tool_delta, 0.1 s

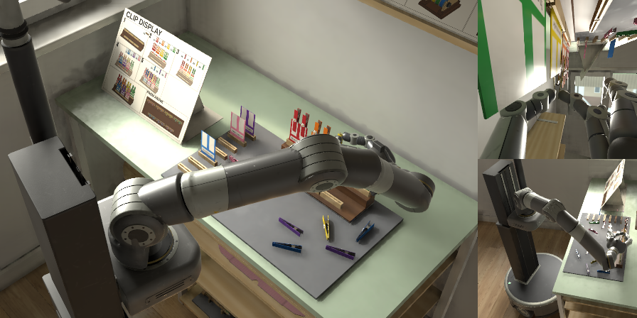R 291 1171 1291, -51 13 85, -86 -7 -51, 4, tips 0 -15 175, 30 94 177, 0 11 177, -30 94 177. Base. Camera 1361, 0 69 72, 100 0 0

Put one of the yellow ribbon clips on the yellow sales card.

R505500501500500500496t500509497i500500500m500488495r500499500 B500500500
